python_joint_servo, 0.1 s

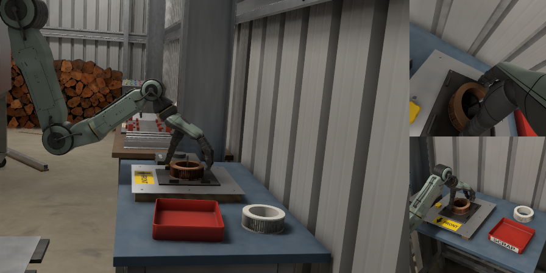R joints 11 11 116 -3 -91 4, 607 -92 54, 0 0 -100, 96 -27 0, 115, tips 19 -13 148, 27 125 149, 5 125 150, -16 126 146. Torso joints 665. Base. Camera 403 -1464 401, 18 97 -18, 98 -17 7
arm.servo_j([0.186, 0.197, 2.028, -0.056, -1.583, 0.071])
arm.gripper.move(0.115)
arm.move_thumb(0.019, -0.013, 0.148)
arm.move_index(0.027, 0.125, 0.149)
arm.move_middle(0.005, 0.125, 0.150)
arm.move_ring(-0.016, 0.126, 0.146)
torso.move(0.665)
base.move(0.000, 0.000, 0.000)

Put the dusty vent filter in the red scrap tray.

arm.servo_j([0.187, 0.186, 2.018, -0.056, -1.560, 0.073])
arm.move_thumb(0.019, -0.013, 0.147)
